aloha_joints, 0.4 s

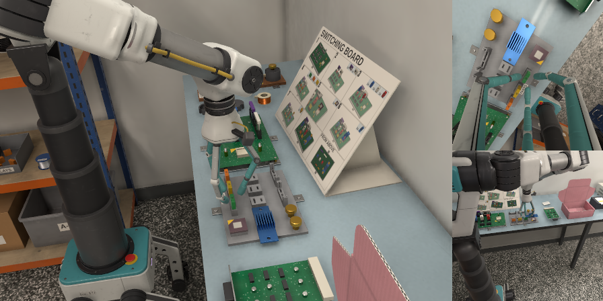R joints 89 67 -123 98 -96 57 32, 429 -363 50, 0 0 -100, -100 -2 0, 32, tips 0 -22 200, 19 11 200, -19 11 199. Torso joints 482. Base. Camera 388 -1090 616, 5 84 -53, 99 -12 -9
[1.560, 1.170, -2.139, 1.711, -1.679, 0.998, 0.562, 0.18, 0.000, -0.022, 0.200, 0.019, 0.011, 0.200, -0.019, 0.011, 0.199, 0.482, 0.000, 0.000, 0.000]

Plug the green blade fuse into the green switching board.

[1.522, 1.149, -2.142, 1.684, -1.687, 0.961, 0.566, 0.13, 0.000, -0.017, 0.199, 0.014, 0.008, 0.200, -0.015, 0.009, 0.199, 0.482, 0.000, 0.000, 0.000]
